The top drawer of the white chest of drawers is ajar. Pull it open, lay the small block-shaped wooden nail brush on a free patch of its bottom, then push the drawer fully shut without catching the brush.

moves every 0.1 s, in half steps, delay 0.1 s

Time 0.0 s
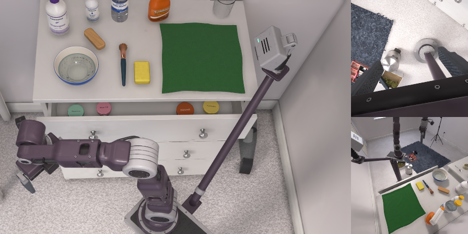C563 R448798348500600500567500575110e507722332

hold
R503514510504504498500
R506534527509508495497
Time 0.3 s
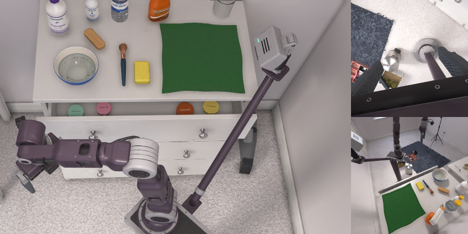C563 R448798348500600500567500574110e507722332

R510556543513514491500
R515572556519520488491
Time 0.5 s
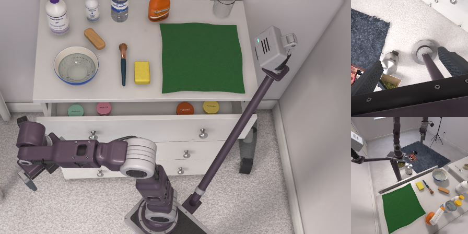C563 R449805353504600505571494570110e504722332

R518580562521522486500
R518584564523522486491
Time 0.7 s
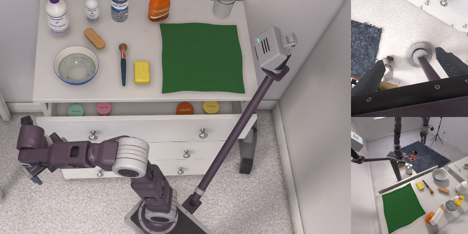C563 R450811358508599510574487565101e502723332

R518584564523522488500
R518584566523522488489
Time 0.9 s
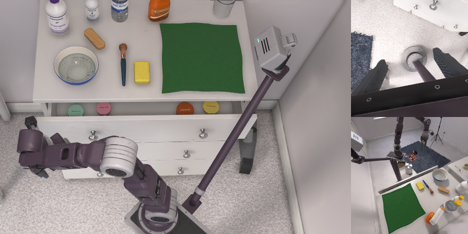C563 R453822366516597519579476556092e492726333

R518582566523522486500
R518582564523522486491
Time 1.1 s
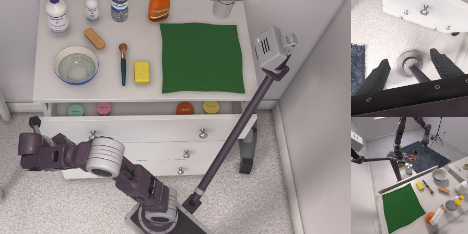C563 R454831373523594525582468547081e484730334

R518582564523522488500
R518582564523522488496
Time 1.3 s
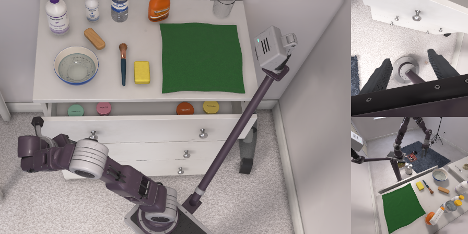C563 R456838378528592528583462540072e479733335

R516582564523522486500
R516582562523522486500
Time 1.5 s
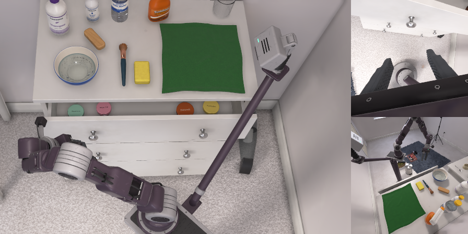C563 R458848386537586534584453527068e465744336

R518582562523522488500
R520580562521520490500
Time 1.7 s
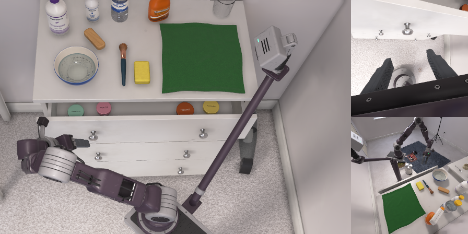C563 R460857393545581537583447516068e457755338

R524576565517514492500
R530572563513508495500
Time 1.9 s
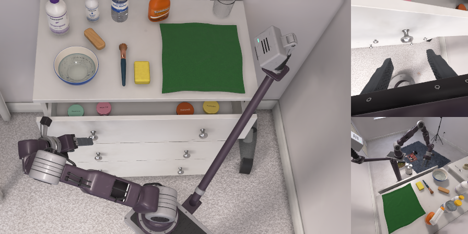C563 R463865399550577539582443507068e451765341

R531560553
R528548541
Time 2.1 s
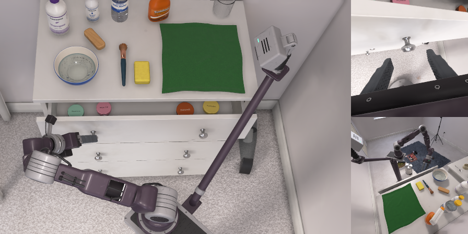C563 R466872405552576540581442505068e448772344

R523536530
R520530520
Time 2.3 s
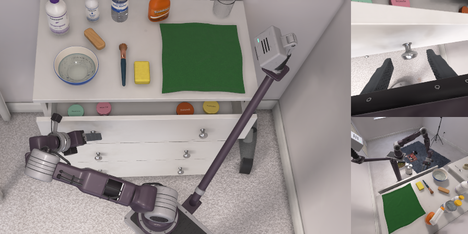C563 R469876409551576540582442505068e447775346

R515522511
hold
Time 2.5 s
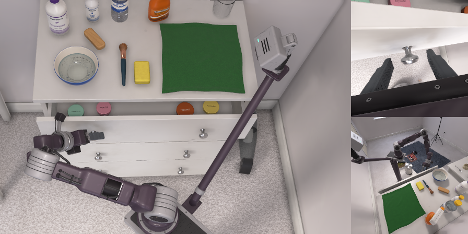C563 R470878410551576540582442505068e447776347

hold
R498500500500500500460
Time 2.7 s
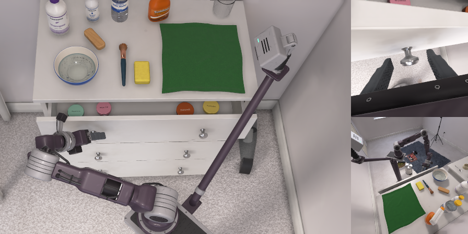C563 R471879410551576541582443505068e446778347

R500500500500500500460
R500500500500500500460
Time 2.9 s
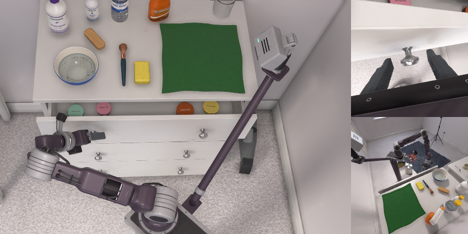C563 R471879410551576541582443505068e446778347

hold
R500500500500500500460
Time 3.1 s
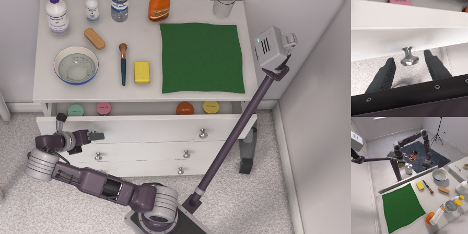C563 R471879410551576541582443505037e446778347

R500500500500500500464
hold
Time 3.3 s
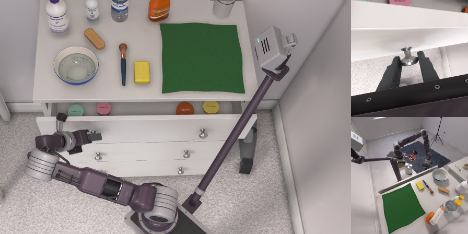C563 R471879410551576541582442505034e446778347

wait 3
R500502482
R500502462
R502502438
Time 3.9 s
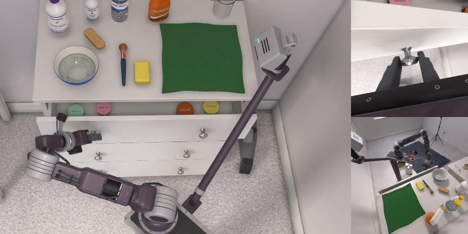C563 R471879408551576541582442505034e446777344

R503502428
R502500416
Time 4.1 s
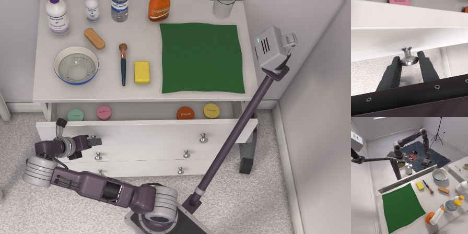C563 R471879404551576541582443505034e446777341

R502500410
R502500410
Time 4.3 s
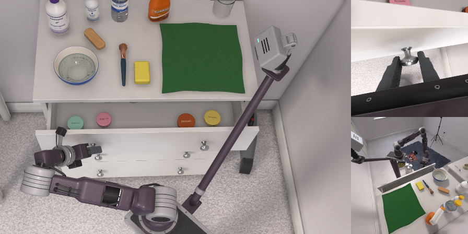C563 R472879393551576541582443505034e445775331

R502500414
R503500424
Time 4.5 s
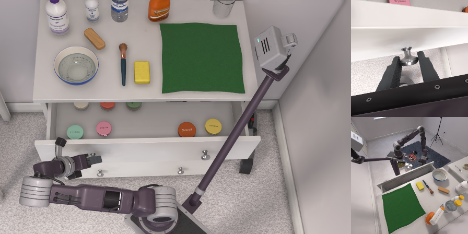C563 R472879386551576541582443505034e446775327

R502500436
R501500450
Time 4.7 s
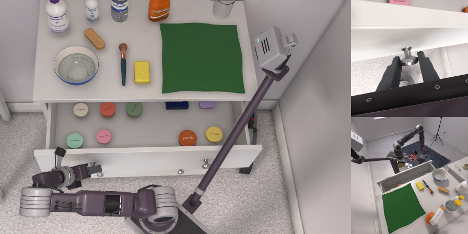C563 R473879377551576541582443505034e447773319

R499500464
R500500480
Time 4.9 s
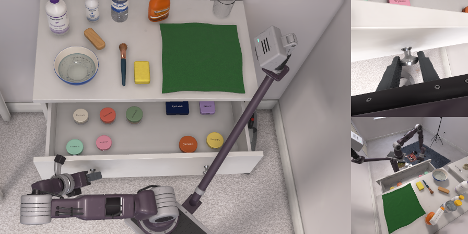C563 R473879373551576541582443505034e447773317

hold
hold
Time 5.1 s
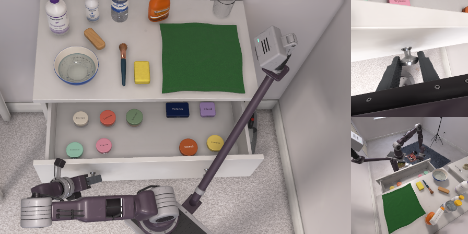C563 R473879371551576541582443505034e448773315

R498500498498500500527
hold
hold
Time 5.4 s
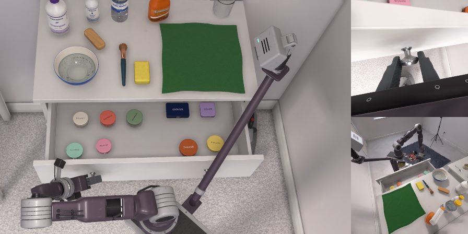C563 R473879371551576541582443505034e448773315

hold
hold
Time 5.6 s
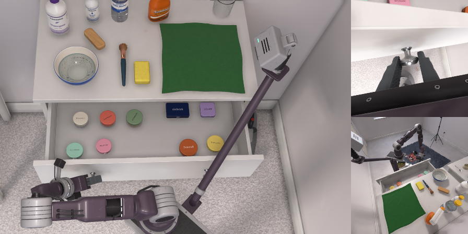C563 R473879371551576541582443505051e448773316

hold
R498498498
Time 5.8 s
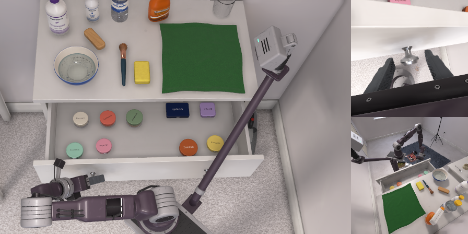C563 R473879371551576541582443505061e448773316

R492482483e510478501
R485460470496496498500
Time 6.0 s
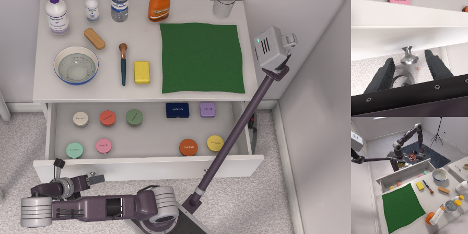C563 R473878370551576540582443505061e448771316

R486430483489488489500
R494410503482478480500
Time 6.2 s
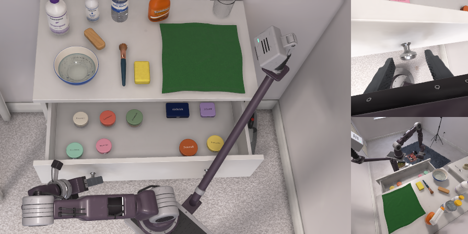C563 R471875367551576540581442507061e450768316

R502400522476472476500
R507398535474468473500
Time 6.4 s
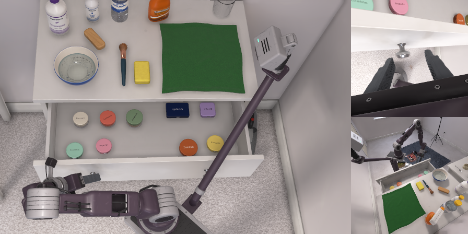C563 R470865367552576539577438517061e454759319

R506402547476470476500
R505406557480472480500
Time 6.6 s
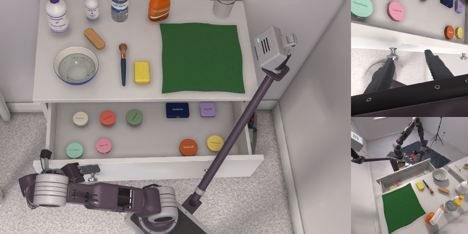C563 R471852372555574538566434535061e462748327

R504416569483476488500
R500426580488482497500
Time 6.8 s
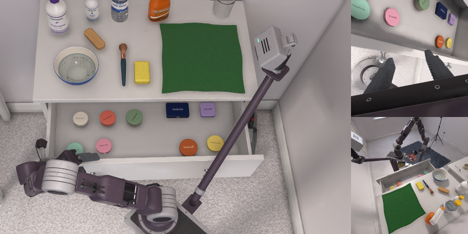C563 R471845376555574538560433543061e465745330

R496440590493488505500
R493450600497492514500
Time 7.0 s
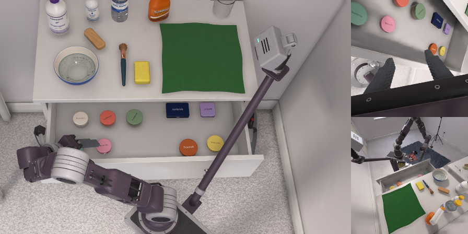C563 R471837384553576538556435551061e470740335

R490460604500496520500
R488464605502500524500
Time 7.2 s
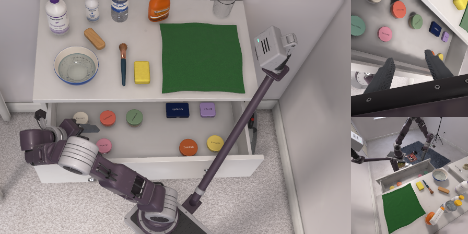C563 R470832394549579537558439554061e474737340

R488466605504500524500
R488466607504498524500
